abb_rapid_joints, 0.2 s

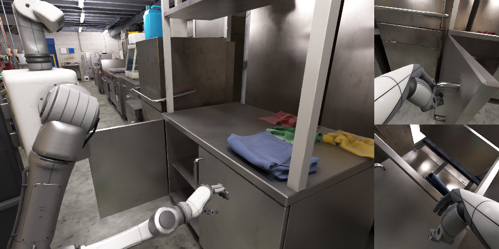R joints -31 7 2 116 -39 1 41, 438 -389 762, 76 -18 -62, 64 4 77, 43, tips 14 21 134, 25 80 136, 6 80 136, -11 81 131. L joints -30 66 -7 70 -26 48 121, 330 613 704, 10 -64 -76, -99 -16 0, 0, tips 16 -38 135, 24 -50 134, 6 -58 135, -11 -56 130. Torso joints 662. Base. Camera -54 -795 1280, 62 71 -32, 75 -66 -2
T_ROB_R: MoveAbsJ [-30.9,7.1,2.5,116.5,-39.3,1.3,40.5], vmax, fine, tool0;
T_ROB_R: g_MoveTo 42.9;
T_ROB_R: Set_thumb [13.8,21.1,133.9];
T_ROB_R: Set_index [24.5,80.4,135.5];
T_ROB_R: Set_middle [6.4,80.1,135.5];
T_ROB_R: Set_ring [-11.3,81.2,131.4];
T_ROB_L: MoveAbsJ [-29.9,66.3,-6.7,69.6,-25.8,48.4,121.5], vmax, fine, tool0;
T_ROB_L: g_MoveTo 0.0;
T_ROB_L: Set_thumb [16.3,-37.5,134.9];
T_ROB_L: Set_index [23.7,-49.7,134.2];
T_ROB_L: Set_middle [5.8,-57.6,134.9];
T_ROB_L: Set_ring [-11.3,-55.6,129.6];
Set_torso [661.8];
Set_base [0.0,0.0,0.0];

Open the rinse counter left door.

T_ROB_R: MoveAbsJ [-30.9,7.1,2.3,116.6,-39.4,1.1,40.5], vmax, fine, tool0;
T_ROB_R: g_MoveTo 43.2;
T_ROB_R: Set_thumb [14.2,20.8,134.0];
T_ROB_R: Set_index [25.1,80.9,135.3];
T_ROB_R: Set_middle [6.3,80.0,135.6];
T_ROB_L: MoveAbsJ [-29.2,66.6,-6.9,67.8,-25.3,49.7,120.9], vmax, fine, tool0;
T_ROB_L: Set_thumb [21.5,-75.8,117.2];
T_ROB_L: Set_index [19.4,-32.4,125.1];
T_ROB_L: Set_middle [5.5,-48.9,130.2];
T_ROB_L: Set_ring [-11.5,-55.2,129.7];
Set_base [0.2,0.5,0.0];
